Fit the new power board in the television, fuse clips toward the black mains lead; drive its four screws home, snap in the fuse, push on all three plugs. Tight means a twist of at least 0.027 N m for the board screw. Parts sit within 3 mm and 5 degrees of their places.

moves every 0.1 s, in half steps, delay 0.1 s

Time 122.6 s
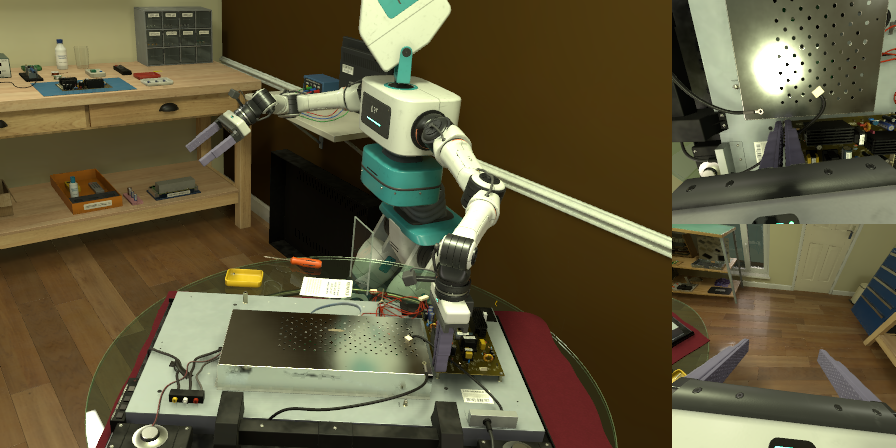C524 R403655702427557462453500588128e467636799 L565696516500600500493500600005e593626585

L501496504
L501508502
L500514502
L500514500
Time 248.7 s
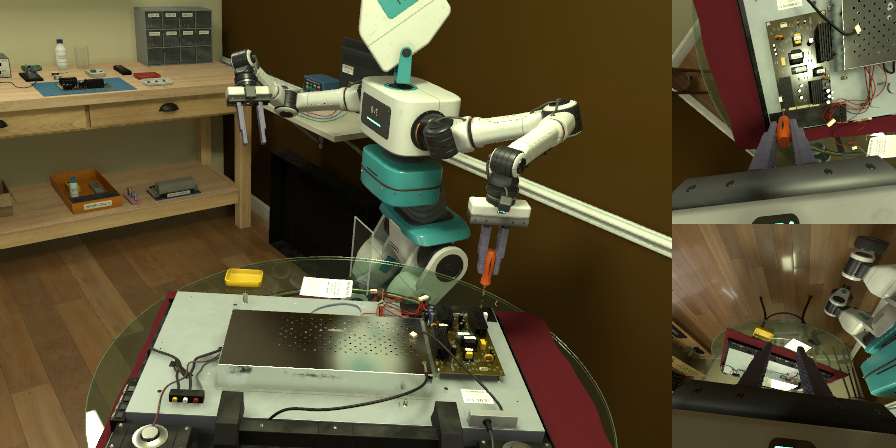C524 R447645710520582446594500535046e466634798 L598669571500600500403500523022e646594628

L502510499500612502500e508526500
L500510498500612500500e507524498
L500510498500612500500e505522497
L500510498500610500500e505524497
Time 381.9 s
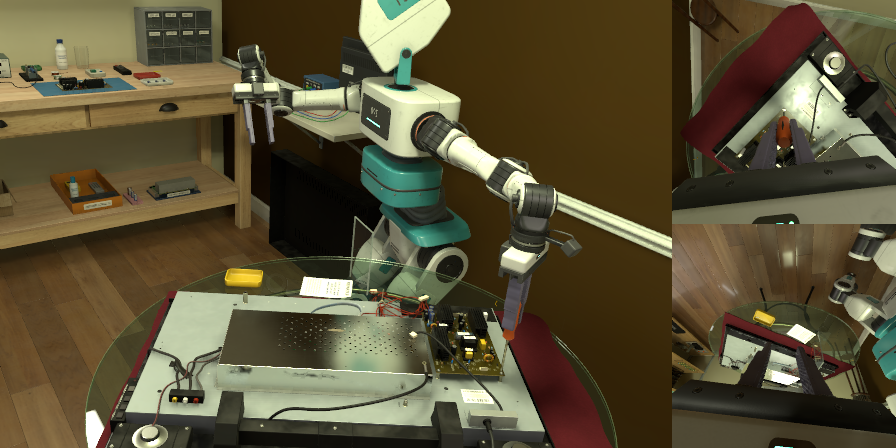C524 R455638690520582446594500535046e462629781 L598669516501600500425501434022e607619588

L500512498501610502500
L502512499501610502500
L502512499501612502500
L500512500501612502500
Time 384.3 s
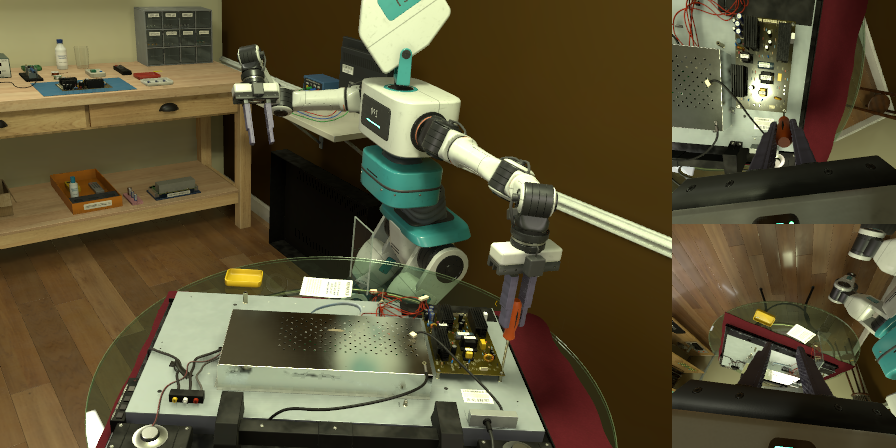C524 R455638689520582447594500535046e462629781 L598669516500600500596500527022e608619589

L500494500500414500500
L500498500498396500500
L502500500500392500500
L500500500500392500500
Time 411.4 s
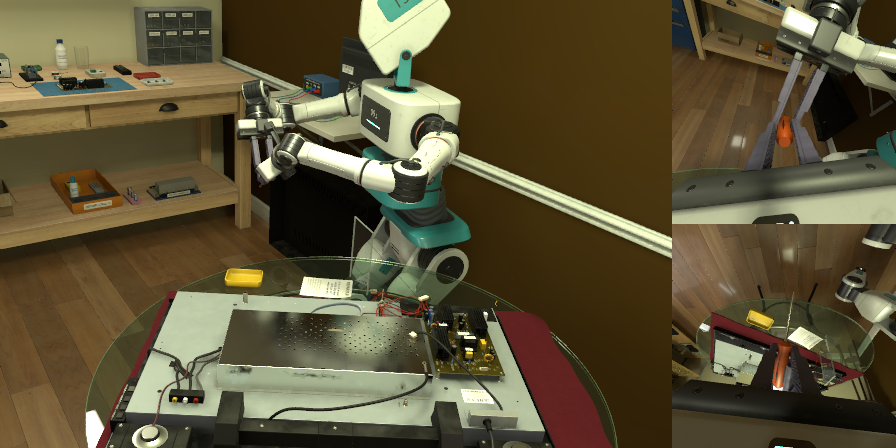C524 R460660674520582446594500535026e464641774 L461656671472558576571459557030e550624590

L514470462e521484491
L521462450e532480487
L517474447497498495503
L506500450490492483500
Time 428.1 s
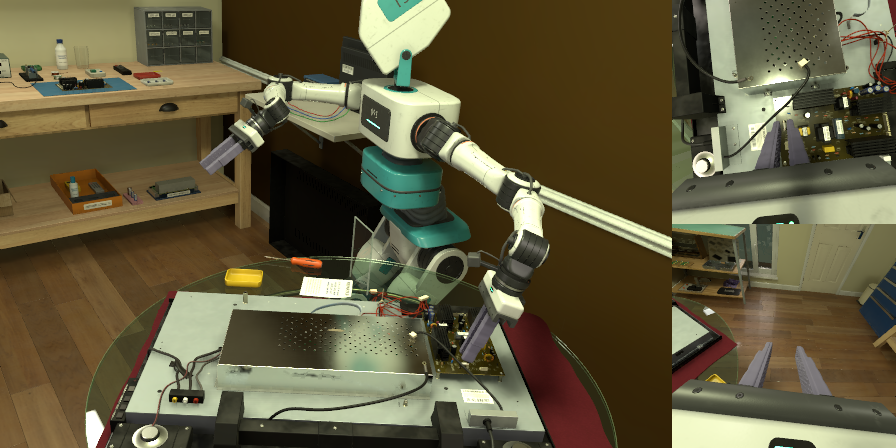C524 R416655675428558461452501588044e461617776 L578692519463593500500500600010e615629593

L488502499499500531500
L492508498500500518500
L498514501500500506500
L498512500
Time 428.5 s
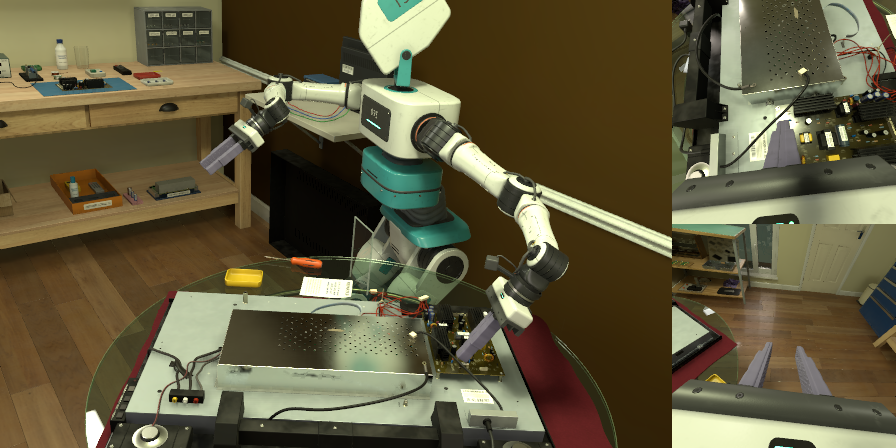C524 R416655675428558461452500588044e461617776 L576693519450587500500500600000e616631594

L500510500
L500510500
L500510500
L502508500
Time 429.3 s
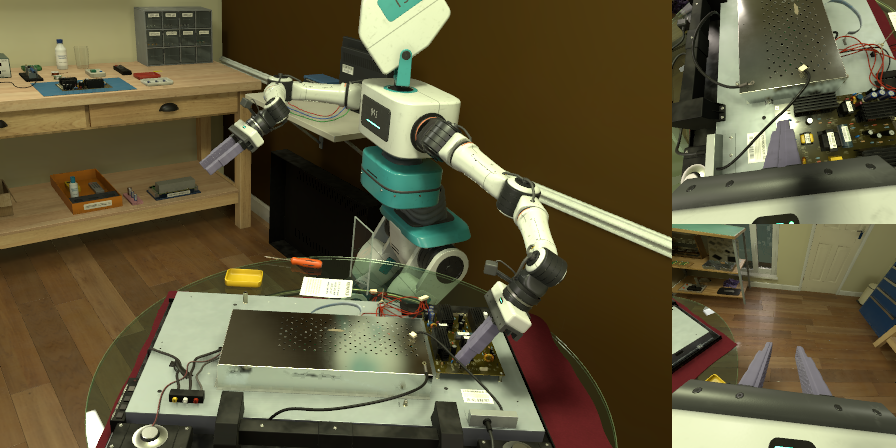C524 R416655675428558461452501588044e461617776 L576695519450586500500500600000e616631594

hold
L502482500
L500458502
L495440505500496502500
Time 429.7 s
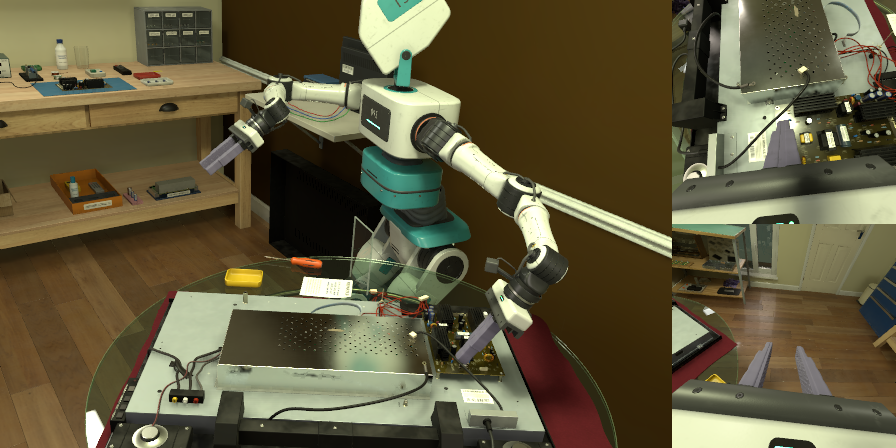C524 R416655675428558461452500588044e461617776 L576691519450587500500500600000e617630594

L489436510499492504510e525510516
L477448517496484509507
L463460524494474515509
L462472530494470517500
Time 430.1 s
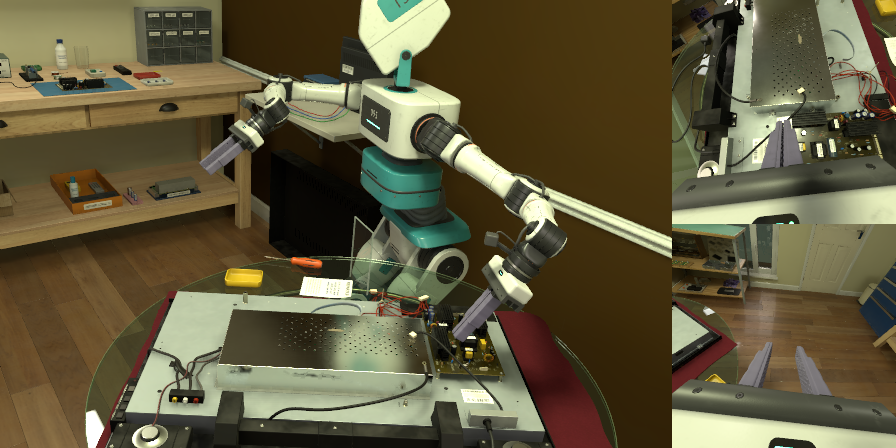C524 R416655675428558461452500588044e461617776 L571679522445583491487503599010e626636601

L459478531494470517500
L459482533494472517508
L459484531493472519508e531540551
L459484531495472519500e525540549
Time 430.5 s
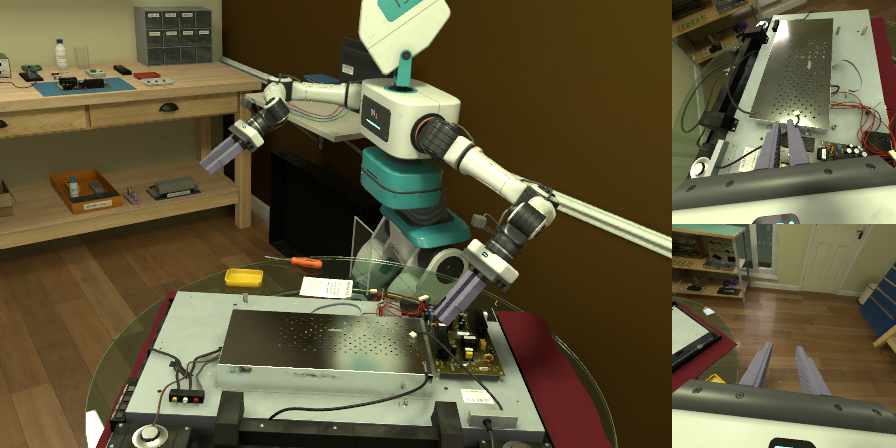C524 R416654675428558461452500588044e461617776 L563675529440575473464505593015e635644613

L459482531496472517504e521534547
L461482532494472517500
L464482530494472517505
L466484529494472517500
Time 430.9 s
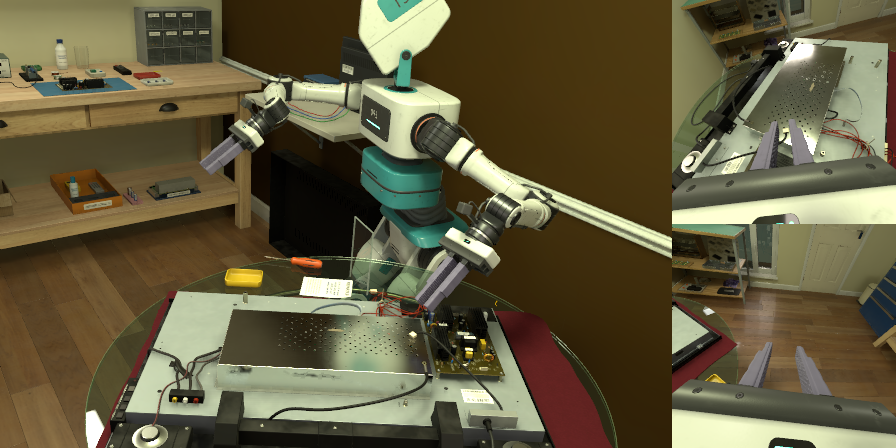C524 R416655675428558461452500588044e461617776 L554671536439565455444504583024e640650622

L468484527494474515500
L474488522497482512500e499522520
L482490514498488510500e495520511
L490496508499492506500
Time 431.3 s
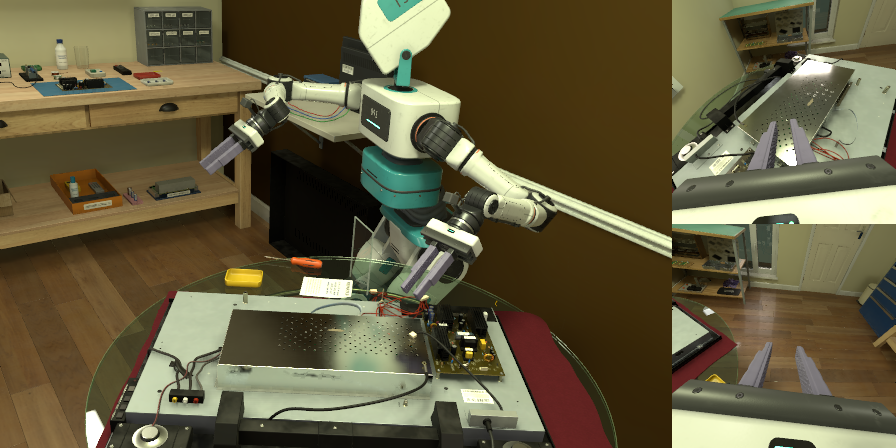C524 R416655675428558461452500588044e461617776 L549668541441558444432501573024e640654627

hold
L500500500
hold
hold
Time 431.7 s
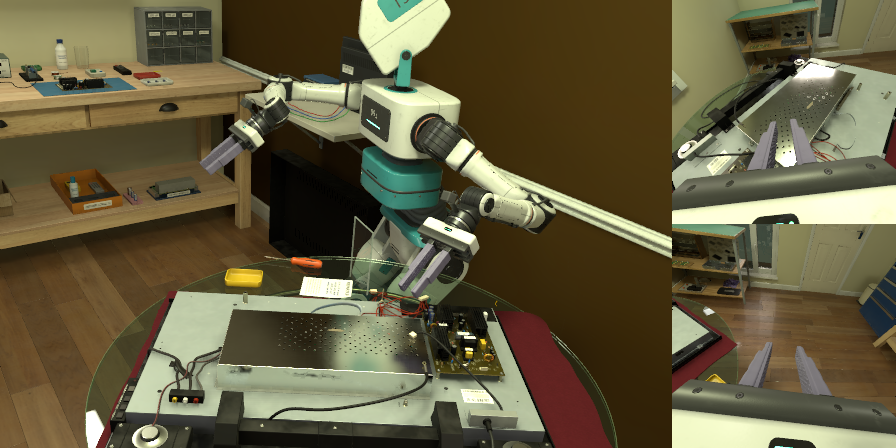C524 R416655675428558461452500588044e461617776 L548668541441557443431500572024e640655627

hold
B500500497
B499500489
B498500478
R500500502 L498500501 B497500466
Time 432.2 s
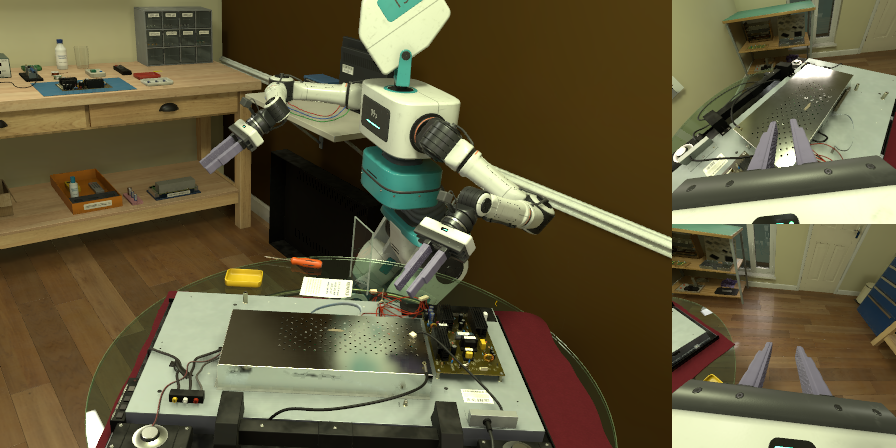C524 R415655680427558463455500590044e463617780 L543668542439557445433500574024e638655625

B497500455
R500500502 L498500501500502500500 B496500445
R500500502 B495500438
L500498500 B495501432
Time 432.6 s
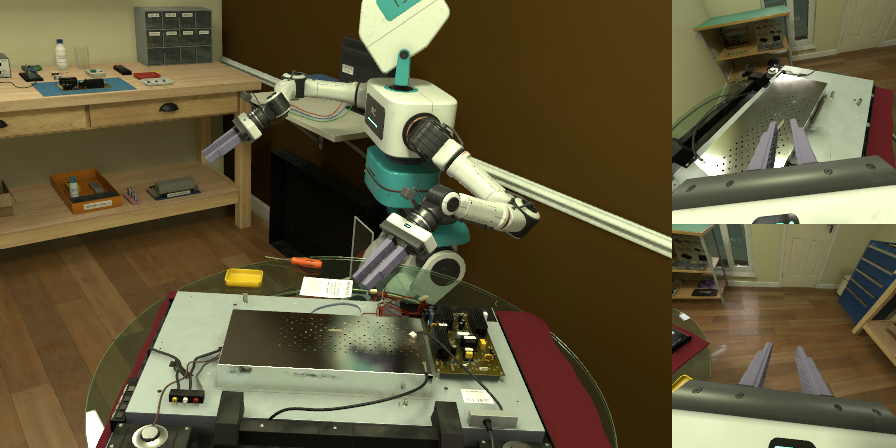C524 R412655707422558476471500596044e476617798 L515668550431557456447500585024e623655616

B495501427
L498500500 B494500424
R500500502 B494500424
B494500426
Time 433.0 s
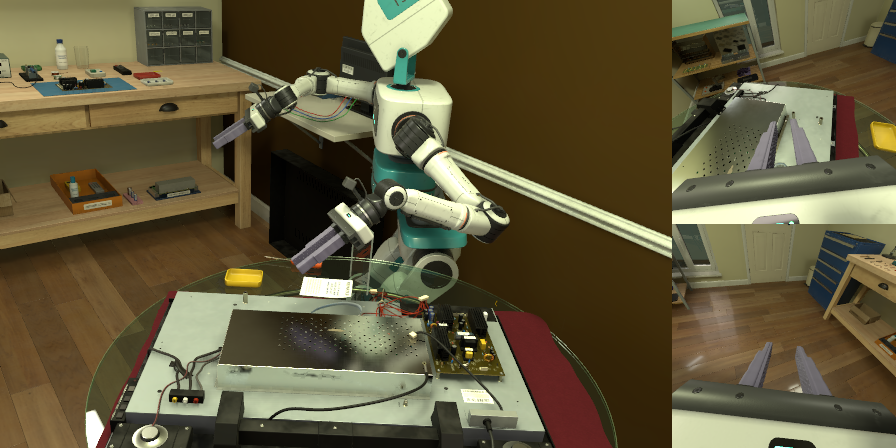C524 R415655745418558494493501600044e498617819 L479668568422557473468500595024e599654607

B495501429
B495501434
B496500441
R500500498 L502500500 B496500449
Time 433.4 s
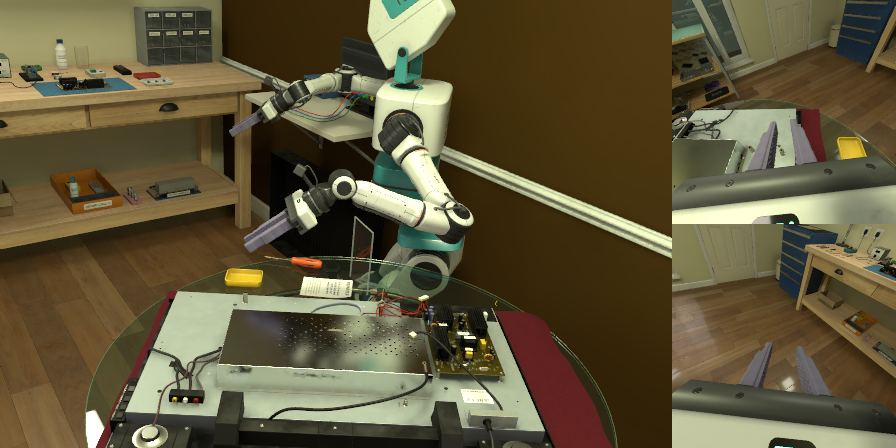C524 R425655777419558511514501599044e522617832 L452668590419557490488500599024e577654605

L502500500 B497500458
B498500469
R499500498 L500500498 B499500481
L500500498 B498500493
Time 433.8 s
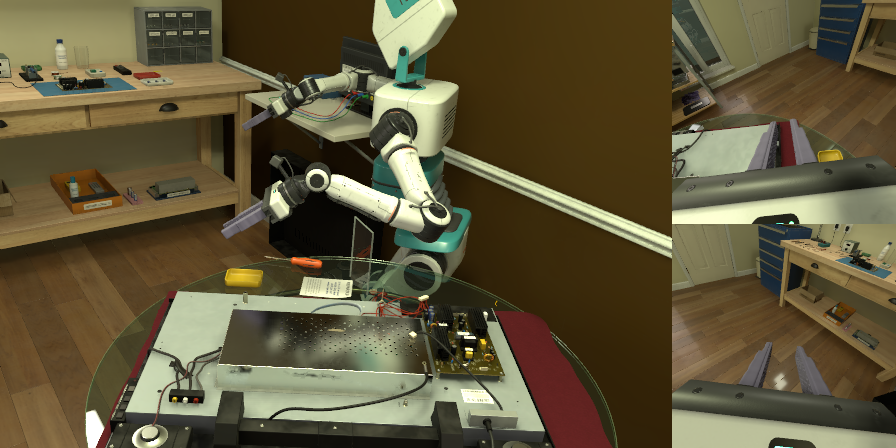C524 R432655791420558519524501597044e534617837 L440668604418557498498500600024e566654605

R499500498 L503500497 B491500498
B478500498
B463500496
B452500494
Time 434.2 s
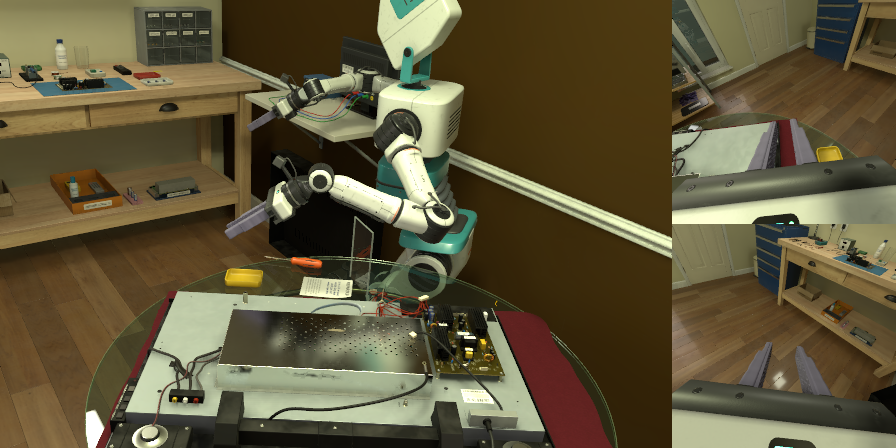C524 R440655789421558520525501597044e543617833 L448668601418557499499500600024e574654602

B446500493
L500500500 B445501493
B450501494
B459500495
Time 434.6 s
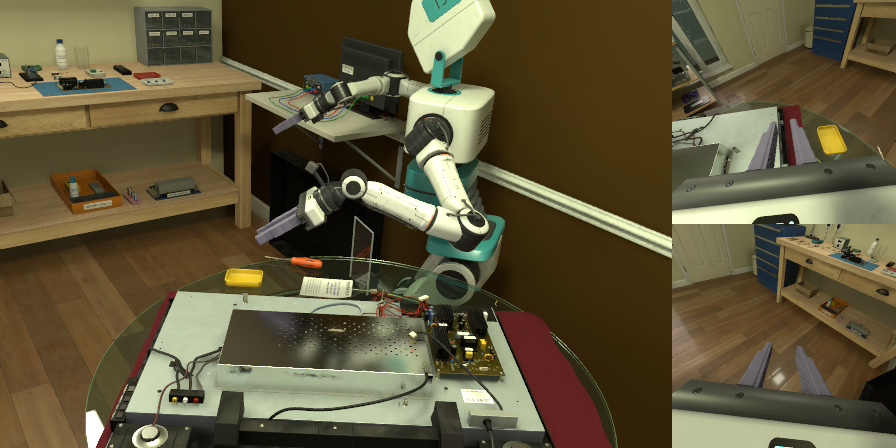C524 R464654782421557521526500596044e567617825 L467668594418557500501500600024e593654593

B472500497
B487500499
B499500505
B502500517
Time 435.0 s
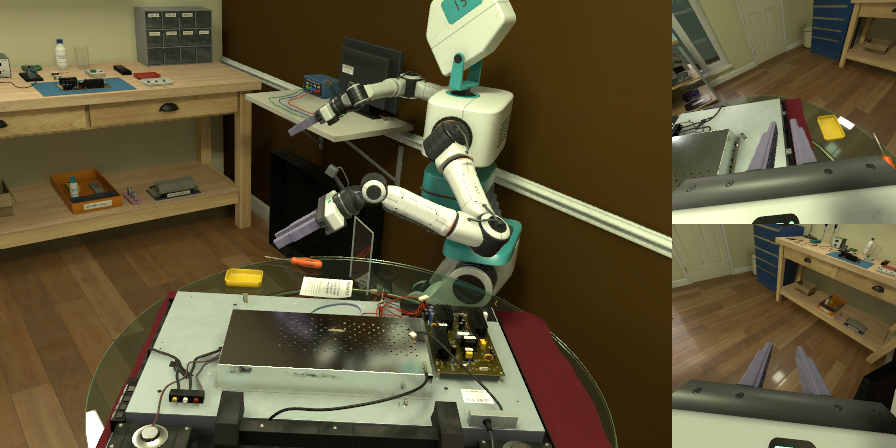C524 R471654779421557521526500596044e574617822 L474668591418557501501500600024e600654590

B501500531
R501498496 L503500497500498500500 B500500544
R499498496 L503500497 B500500555
R499500498 B499500563
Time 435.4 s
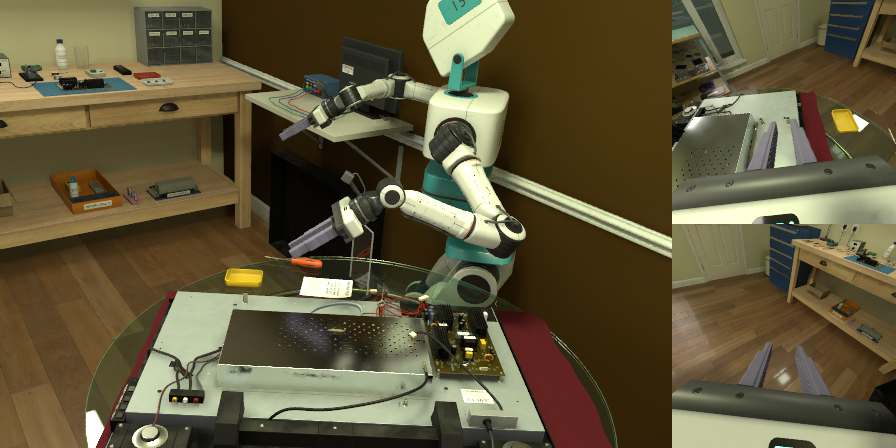C524 R462655761419558511514501599044e559617815 L490668574419557489487500599024e615654589

L502500499 B499500569
B500500572
R500500498 B500500572
B500500569
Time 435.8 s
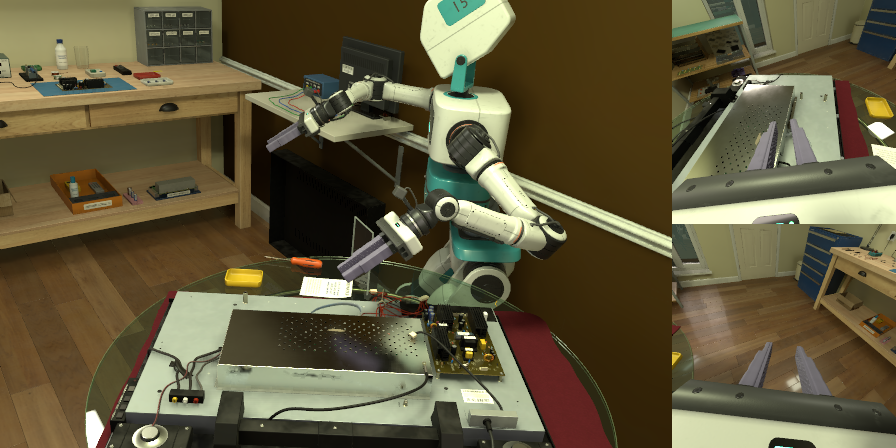C524 R454655726419558493492500600044e536617800 L522668550423557472466500594024e641654592

B500500563
R500500502 B500500555
L498500500 B500500545
B500500532
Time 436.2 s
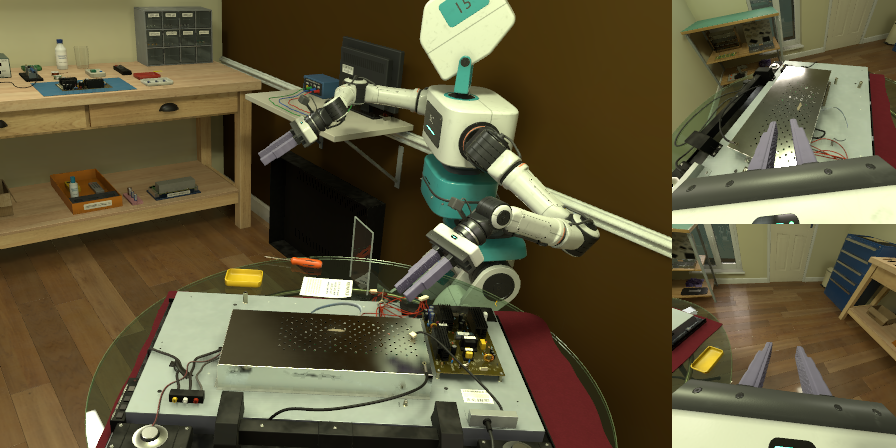C524 R454655697421558480475500597044e521617785 L550668536429557459450500587024e660654598

R501500502 L498500501 B500500518
R499500504
R499500504 L496500501
hold
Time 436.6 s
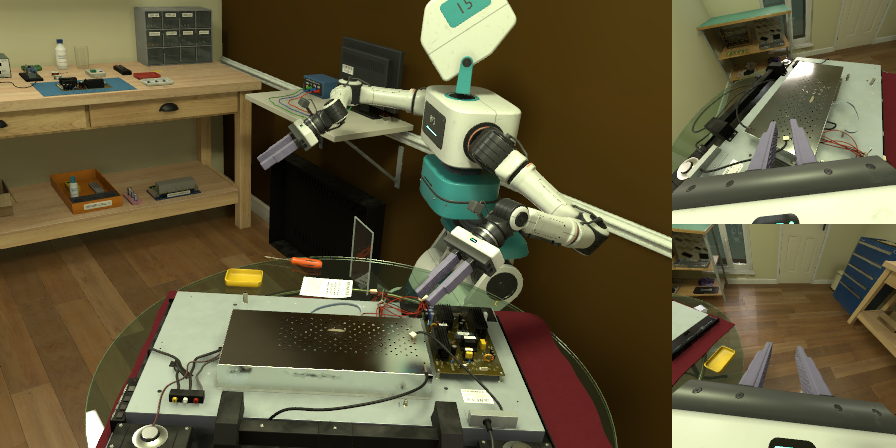C524 R454655693422558477472500596044e519617783 L555668534430557457447500585024e664654599

L500500500
hold
hold
hold
L500516498e510490502
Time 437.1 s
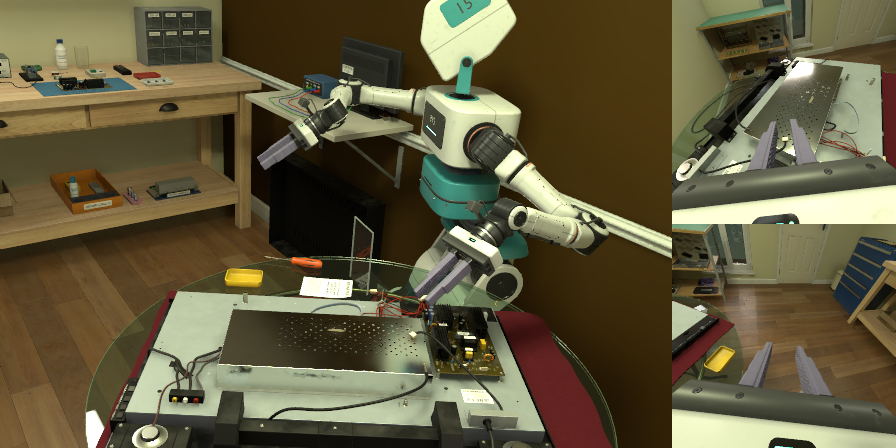C524 R454655693422558477472500596044e519617783 L555668534430557457447500585024e664654599

L501534496e517478504
L503544497e517476504
L503546497e516478504
L503538497e510480500
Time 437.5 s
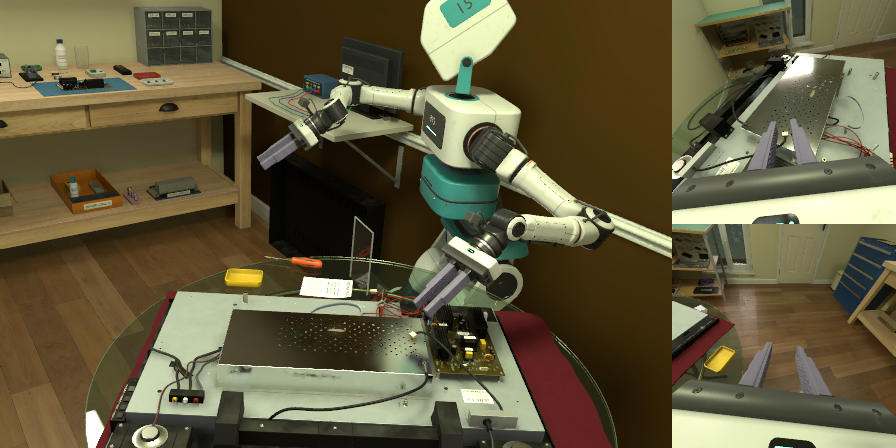C524 R454655693422558477472500596044e519618783 L556677534430557457447500585024e667649600

L502526499e506484500
L500514500
L500504500
hold
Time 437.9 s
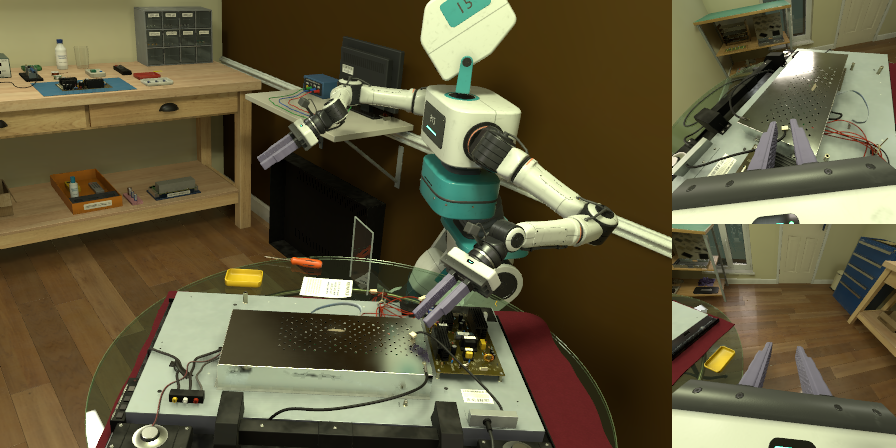C524 R454655693422558477472500596044e519617783 L556680533430557457447500585024e668648600

hold
L500500500
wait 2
L497502497495502505497e506492501
L491506494489502512500e511490507
L490508491483502518500e511498513
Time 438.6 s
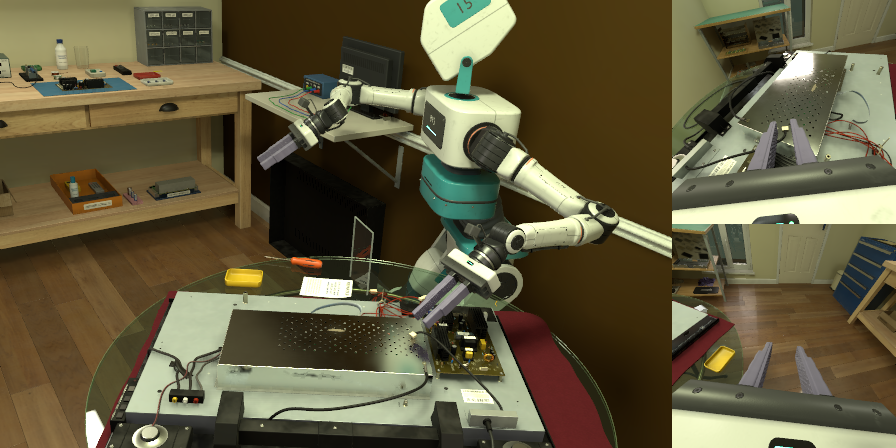C524 R454655693422558477472500596044e519617783 L555681533428553455448502586024e669646600

L488508491480504522500e508510516
L489512493483504520500e502522517
L489514495485502519500e498526516
L495514497489502512500e497520512
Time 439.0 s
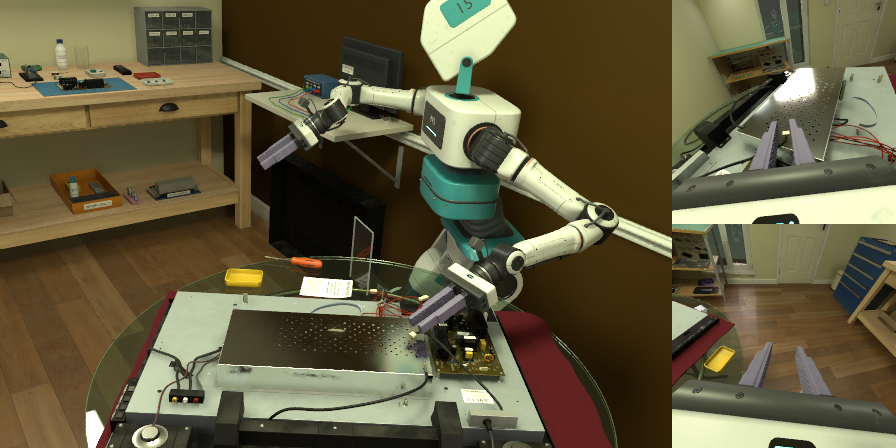C524 R454654693422558477472500596044e519617783 L552683531420534451450505586021e670650604

L498514500e497512505
L498514500
L500514500500500500500
hold
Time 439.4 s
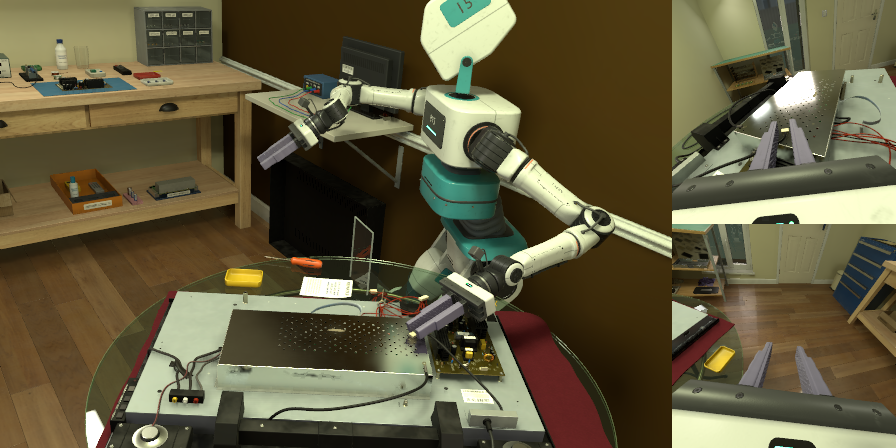C524 R454655693422558477472500596044e519617783 L552687531419532451450506586021e669652604

hold
L500500500
hold
hold
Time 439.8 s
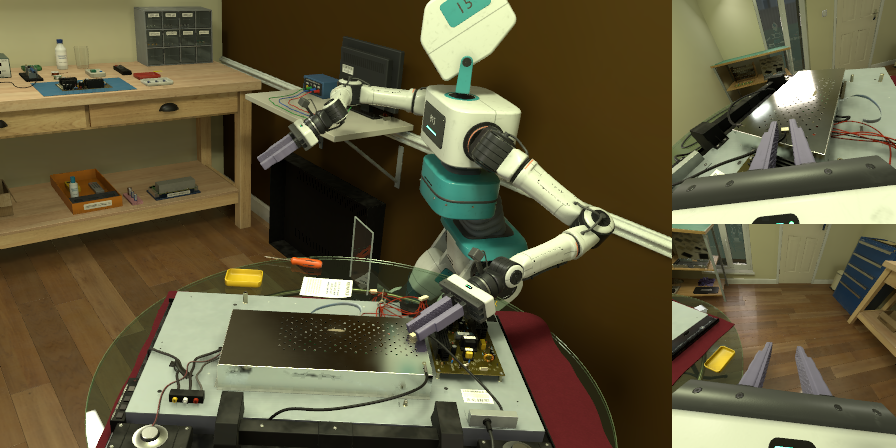C524 R454655693422558477472500596044e519617783 L552687531419532451450506586021e669652605

L500500500500500500479
hold
hold
hold
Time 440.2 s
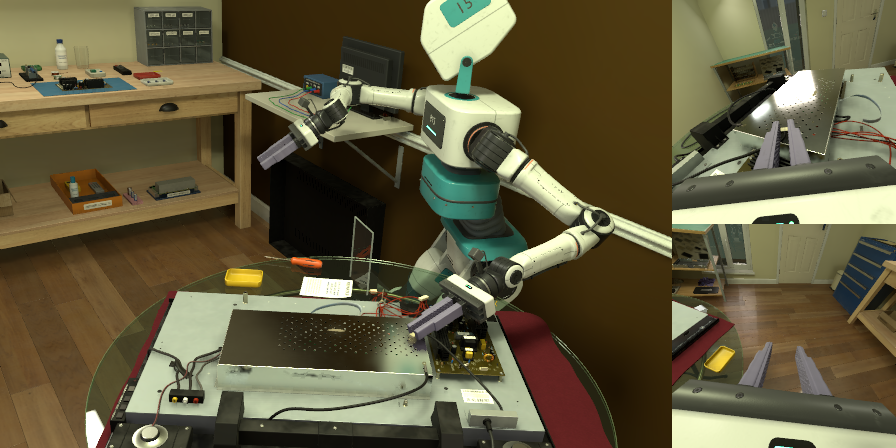C524 R454655693422558477472500596044e519617783 L552687531419532451450506586013e669652605

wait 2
L500484500
L500468498502498499500
L510468494510494494500e506478491
L519476490519488490500e506466483
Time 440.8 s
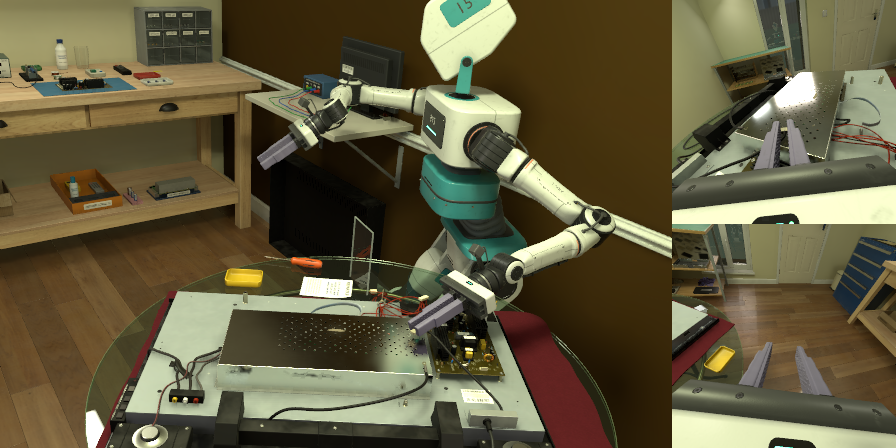C524 R454655693422558477472500596044e519617783 L553683531420534450449505586013e670650604

L524490487526484488500e504456476
L526502486528482486500e497456472
L526508486529482484500
L526508486529482484500
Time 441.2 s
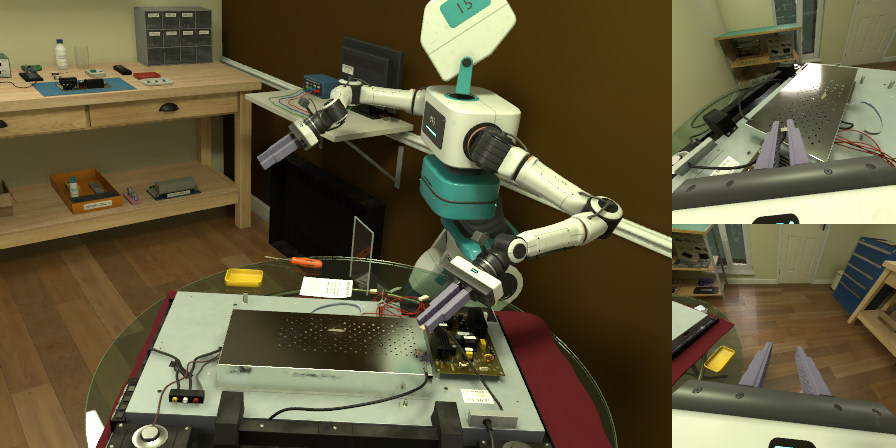C524 R454654693422558477472500596044e519617783 L558681528430551450439494579013e670641598

L526508486529482484500
L528508486529482484500
L528508488529482484500
L528506488529482484500
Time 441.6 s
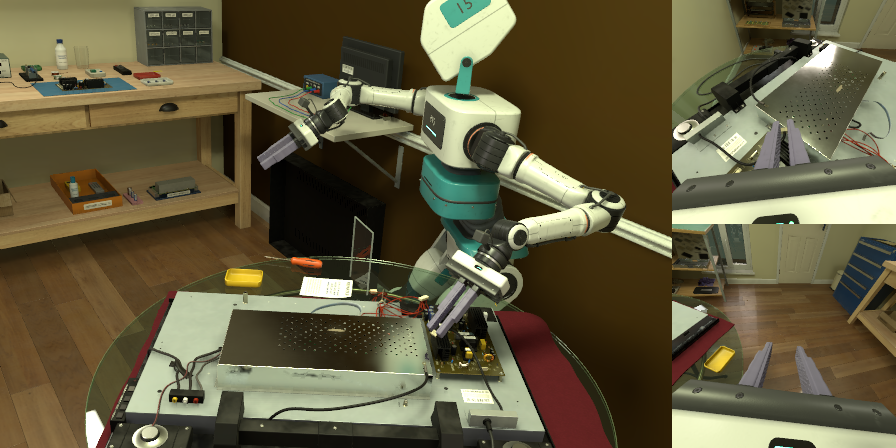C524 R454655693422558477472500596044e519618783 L564683525444569455428486568013e666634592

L528506488527482482500e473480468
L527506490529482483500e472484470
L525506490529482484500
L527506490529482484500
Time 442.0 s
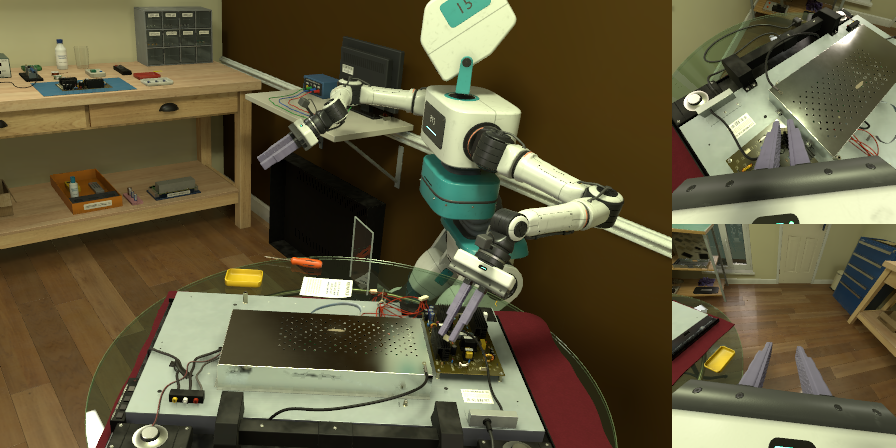C524 R454654693422558477472500596044e519617783 L570684523459584465417482553013e660630586

L527504490529482484500
L527504490527482484500
L527504492527484484500
L527504492529482484500
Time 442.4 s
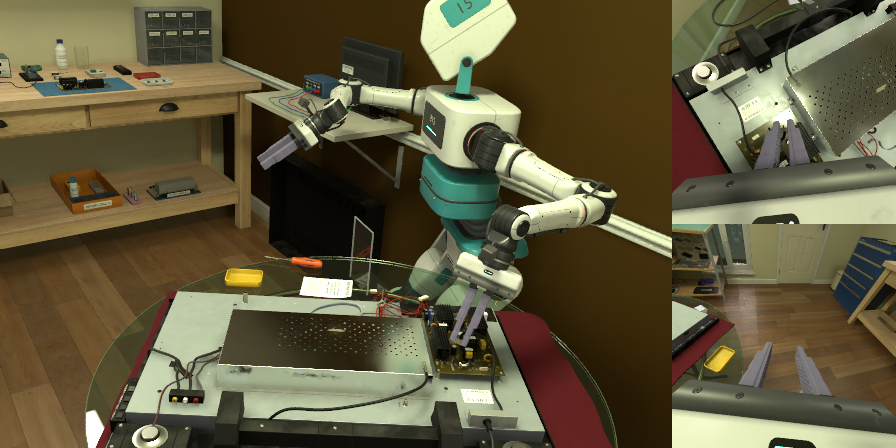C524 R454655693422558477472500596044e519617783 L576685521473594480409482537013e652626579

L527502492529482484500
L527502492529482484500
L527502492529482484500
L527502492527482484500
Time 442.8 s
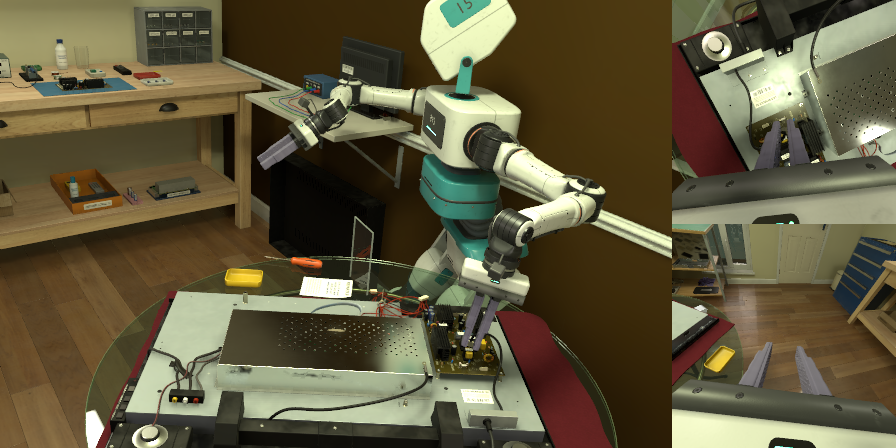C524 R454655693422558477472500596044e519617783 L582685519486599500403486520013e641623573

L526502494527482484500
L524502494527484484500
L522510493527484484500
L522520495522486485500
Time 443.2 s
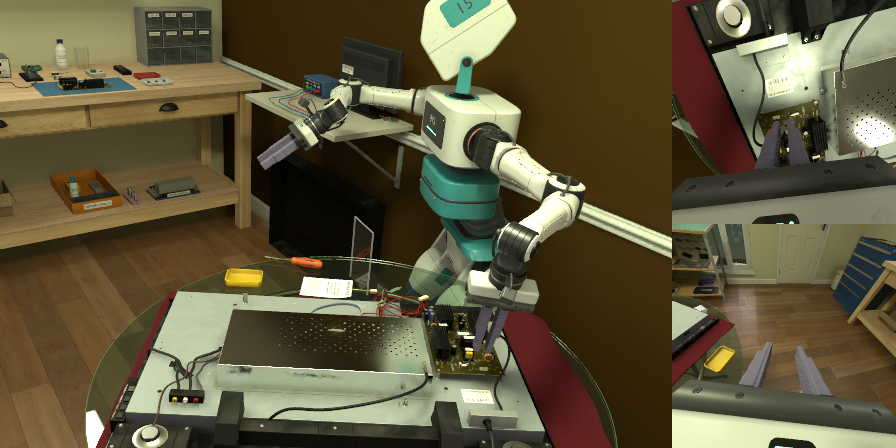C524 R454654693422558477472500596044e519617783 L587686518496598520400495506013e625620569

L514526495512492493500
L505528497503496497500
L502518499
hold
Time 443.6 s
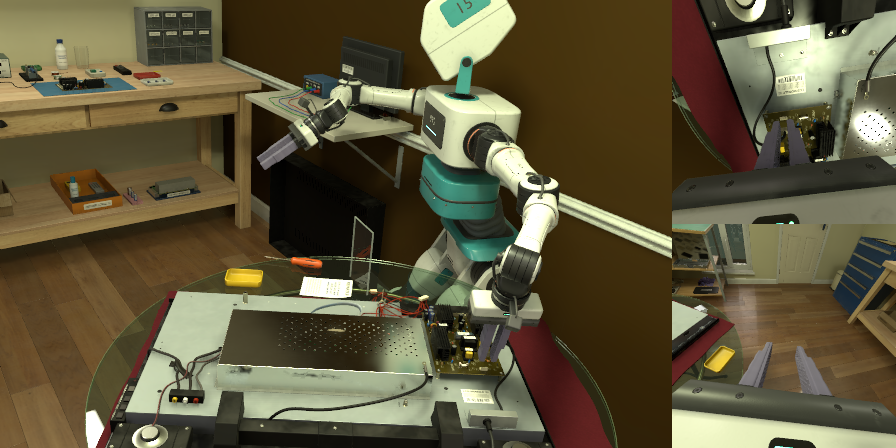C524 R454654693422558477472500596044e519617783 L590692517500596528400501500013e617620568

hold
hold
hold
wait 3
L500508500492500500500
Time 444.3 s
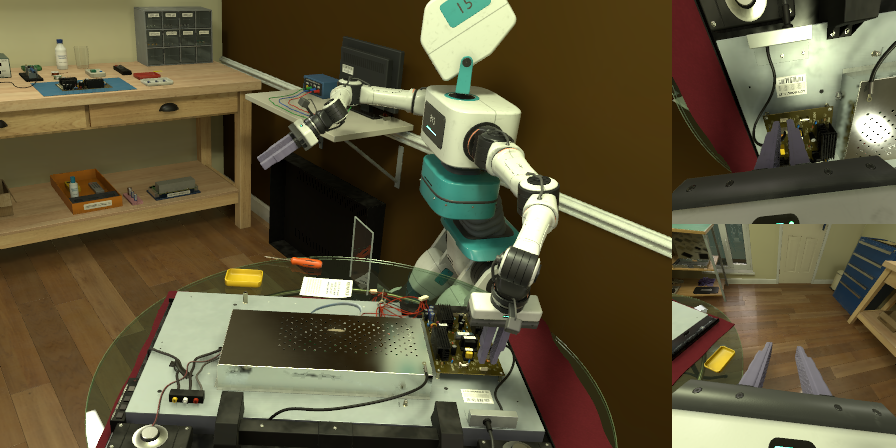C524 R454655693422558477472500596044e519617783 L590692517500596528400500500013e618620568

L500516500484498500500
L500516500487496501500
L500516502494498500500
L500516500
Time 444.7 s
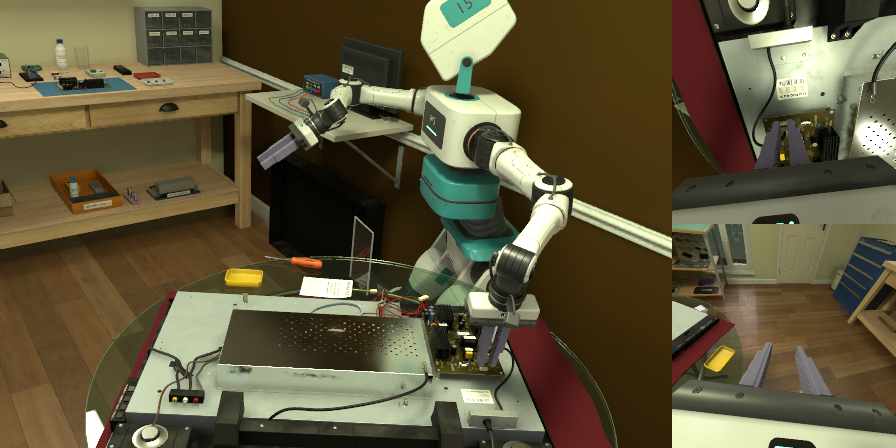C524 R454654693422558477472501596044e519617783 L589695517500598520400500498013e627620569

L502512500
L500506500
hold
hold
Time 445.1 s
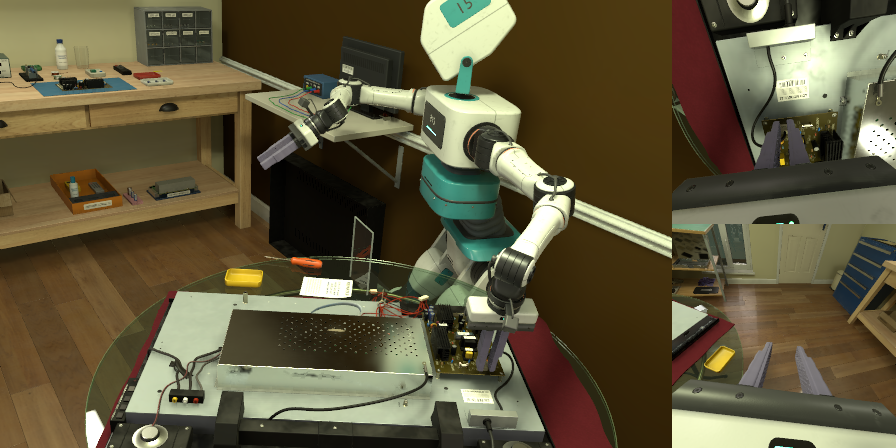C524 R454655693422558477472500596044e519617783 L590697517500598519400500498013e627620569

hold
L500500498
L501500496
L499500496
L500500494
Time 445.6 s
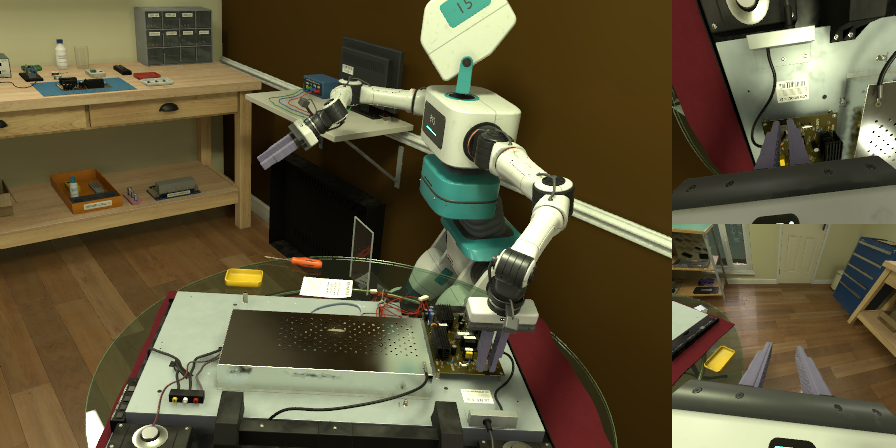C524 R454655693422558477472500596044e519617783 L589697517500598519400500498013e626620569

L501502496
L501506496
L501510496
L501510496
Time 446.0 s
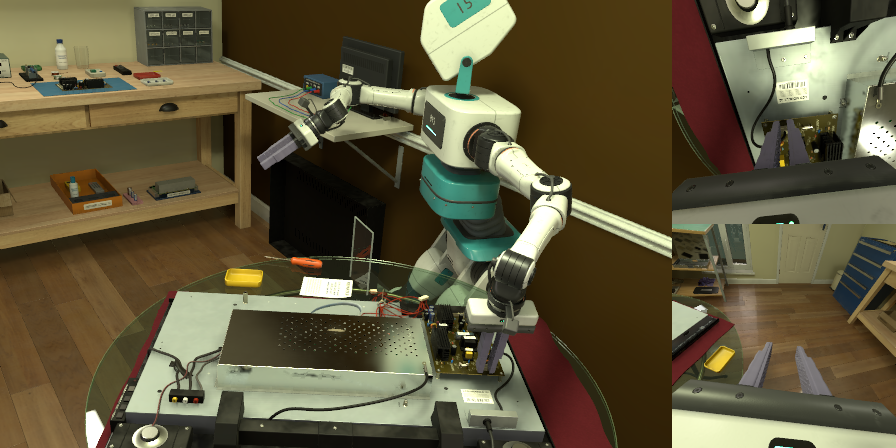C524 R454654693422558477472501596044e519617783 L590697517500598520400500498013e625620569

hold
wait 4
L501504496
L501500496
L503498495
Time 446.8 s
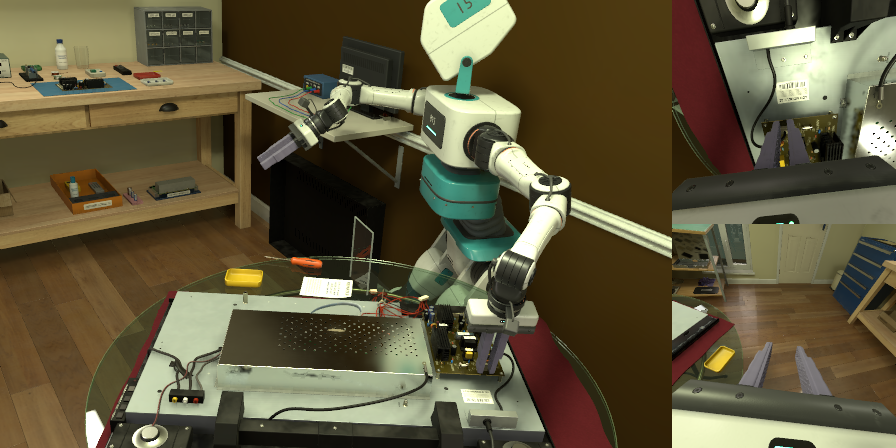C524 R454655693422558477472501596044e519618783 L590697517500598520400500498013e625621569

L503496495
hold
hold
L501502496
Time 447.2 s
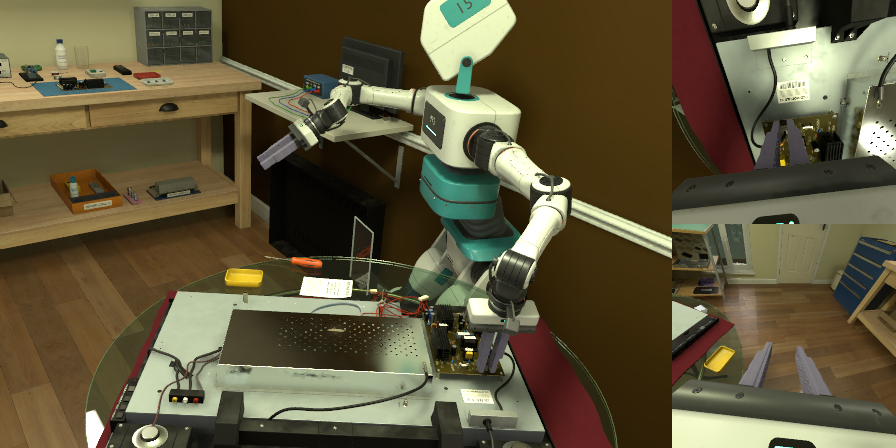C524 R454654693422558477472501596044e519617783 L590697516500598520400500498013e625620569

L501506496
L501508496
L501510496
hold
hold
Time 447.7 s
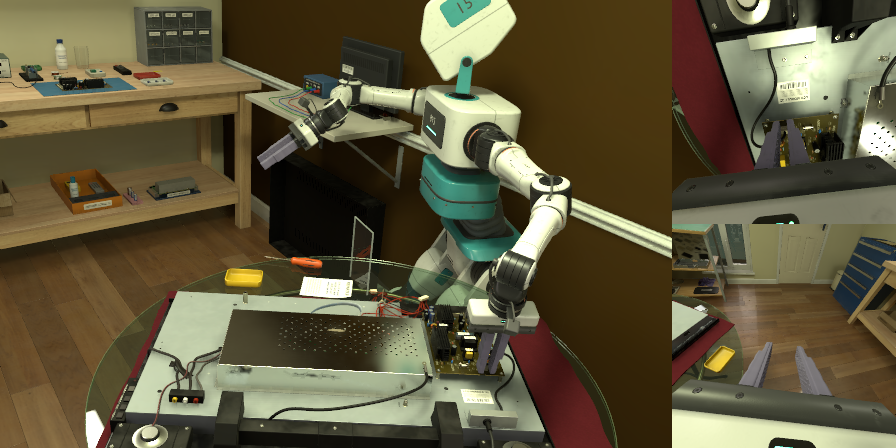C524 R454654693422558477472501596044e519617783 L590697516500598520400500498013e625620569

L501508496498500500500
hold
hold
L499506496
L497502495
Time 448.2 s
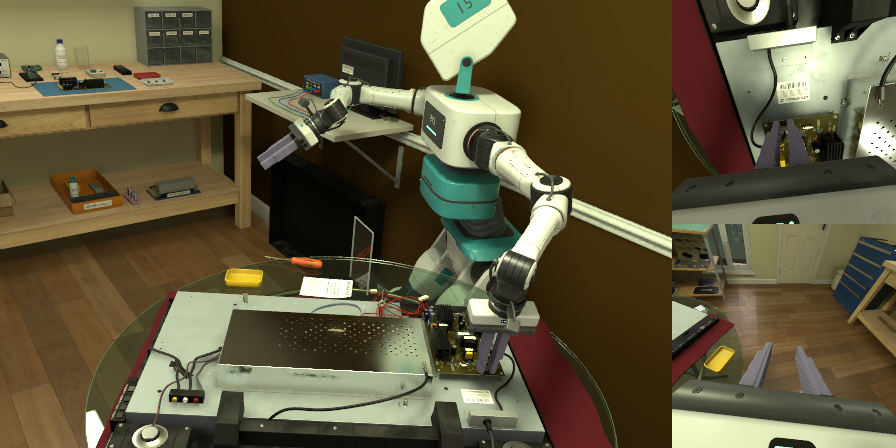C524 R454655693422558477472501596044e519617783 L590697516500598519400500498013e625620569

L497498495
L495496495
L495494495
hold
